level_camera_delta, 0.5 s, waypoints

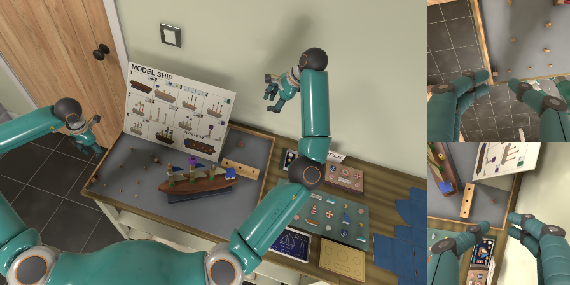R 247 675 624, -24 95 22, 3 -22 98, 24, tips 0 -21 145, 12 20 146, -12 20 146. L -373 855 503, 0 100 0, 87 0 -49, 27, tips 0 22 145, 12 -22 146, -12 -22 147. Base. Camera 1839, 6 83 55, 100 -8 0

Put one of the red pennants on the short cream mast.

R495555514485539499499t500500501i500499500m500499500 L500500500500500500501t500500500i500500500m500500500 B500500500
